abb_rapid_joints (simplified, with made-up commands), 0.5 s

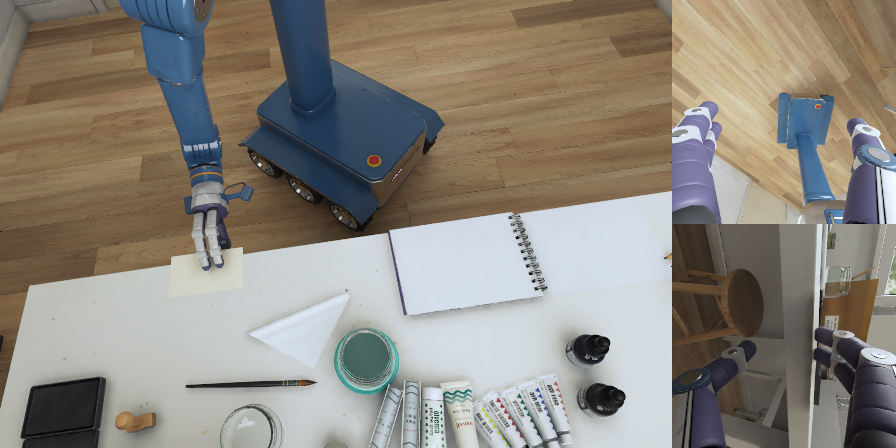R joints 77 65 88 -26 83 11, 323 -705 -27, 72 -63 -28, 20 -19 96, 58, tips 0 -38 145, 12 38 147, -12 38 146. L joints 161 0 84 0 -76 90, 547 225 418, 0 0 -100, 0 -100 0, 126, tips 0 75 145, 12 -74 147, -12 -74 147. Torso joints 701. Camera 719 -776 661, -35 33 -88, 79 61 -8
T_ROB_R: MoveAbsJ [76.5,65.1,87.6,-25.8,82.7,11.3], v10, fine, tool0;
T_ROB_R: g_MoveTo 58.2;
T_ROB_R: Set_thumb [0.0,-37.6,145.3];
T_ROB_R: Set_index [11.5,37.6,146.8];
T_ROB_R: Set_middle [-11.5,37.7,146.3];
T_ROB_L: MoveAbsJ [160.6,0.0,84.1,0.0,-75.6,90.0], v10, fine, tool0;
T_ROB_L: g_MoveTo 126.1;
T_ROB_L: Set_thumb [0.0,75.2,145.4];
T_ROB_L: Set_index [11.5,-74.1,146.5];
T_ROB_L: Set_middle [-11.5,-74.1,146.5];
Set_torso [701.4];

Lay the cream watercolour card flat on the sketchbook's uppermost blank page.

T_ROB_R: MoveAbsJ [81.0,70.0,91.0,-30.1,82.3,6.8], v40, fine, tool0;
T_ROB_R: g_MoveTo 53.8;
T_ROB_R: Set_thumb [0.0,-37.8,145.3];
T_ROB_R: Set_index [11.5,33.0,146.7];
T_ROB_R: Set_middle [-11.5,32.4,146.5];
T_ROB_L: MoveAbsJ [160.7,0.0,84.2,0.0,-75.6,90.0], v10, fine, tool0;
